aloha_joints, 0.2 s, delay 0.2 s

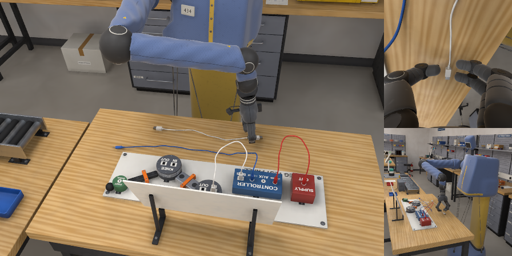R joints 92 -7 -102 108 -72 -3 6, 473 300 29, -4 11 -99, -95 -30 0, 30, tips 0 -27 158, 15 25 160, -15 25 160. Torso joints 719. Base. Camera 1508 420 1028, -69 -25 -68, -30 95 -5
[1.602, -0.118, -1.772, 1.881, -1.250, -0.050, 0.112, 0.20, 0.000, -0.027, 0.158, 0.015, 0.025, 0.160, -0.015, 0.025, 0.160, 0.719, 0.000, 0.000, 0.000]

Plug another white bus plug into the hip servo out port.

[1.592, -0.127, -1.779, 1.873, -1.246, -0.060, 0.120, 0.20, 0.000, -0.027, 0.158, 0.015, 0.025, 0.160, -0.015, 0.026, 0.160, 0.719, 0.000, 0.000, 0.000]
